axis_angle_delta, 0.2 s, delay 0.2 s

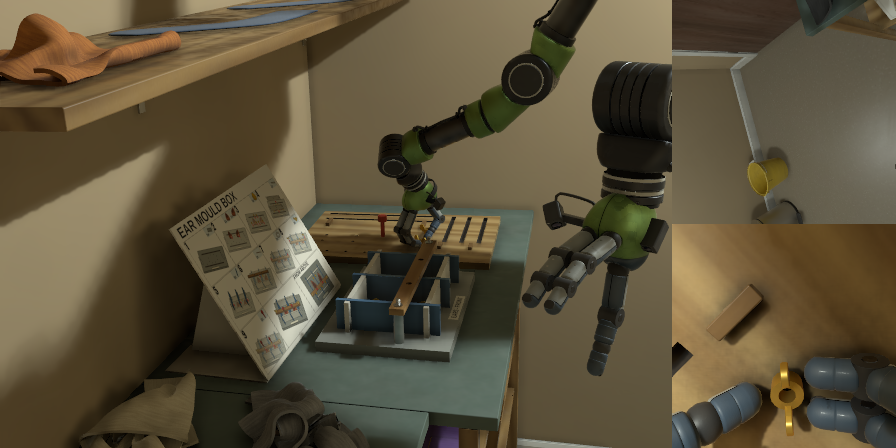R 359 -568 18, 0 0 -100, 95 30 0, 22, tips 0 -20 130, 12 19 131, -12 19 130. L 684 497 325, 66 30 -69, -63 -29 -72, 126, tips 0 75 145, 12 -74 147, -12 -74 147. Base. Camera 1128 1125 690, -30 -90 -31, -94 33 -5

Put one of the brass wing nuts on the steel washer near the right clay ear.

right position: 0.0 0.1 0.0; gripper: 1.4; thumb: 0.0 0.5 0.0; index: 0.0 -0.5 0.0; middle: 0.0 -0.5 0.0
left position: 0.0 0.0 0.0; rotation: -0.96 0.28 0.00 0.1
base: 0.0 0.0 0.0
